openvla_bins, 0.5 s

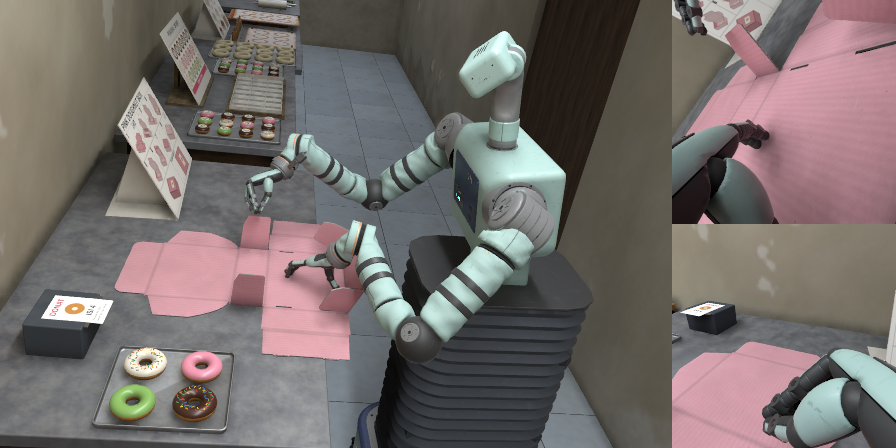R -197 -38 1608, -7 96 -26, -99 -10 -10, 0, tips 12 33 104, 18 41 105, 4 41 105. L -52 154 1572, -14 87 47, 90 31 -32, 81, tips 13 31 89, 18 -110 90, 4 -111 90. Base. Camera 1676, 13 -87 -47

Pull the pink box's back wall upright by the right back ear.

126 129 129 140 110 127 14 128 120 129 129 136 130 128 136 129 129 117 122 128 129 129 255 129 128 128 128 128 128 128 128 128 128 128 128
